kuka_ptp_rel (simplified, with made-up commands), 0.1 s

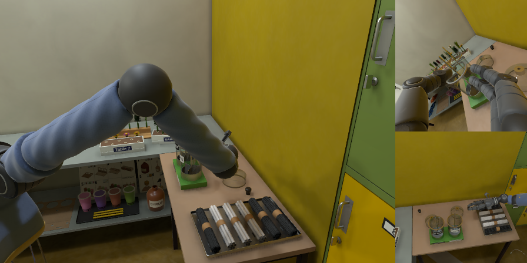R joints -2 125 -48 107 50 27 -120, 672 -652 1041, 77 58 -25, 30 -68 -67, 38, tips 0 -31 176, 15 29 178, -15 29 178. Torso joints 534. Base. Camera -432 -1077 1603, 84 36 -39, 39 -92 -2

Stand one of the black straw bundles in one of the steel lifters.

PTP_REL {A1 0.77, A2 -0.23, A3 -0.92, A4 -1.47, A5 -1.43, A6 2.42, A7 6.34}
GRIP(37.8)
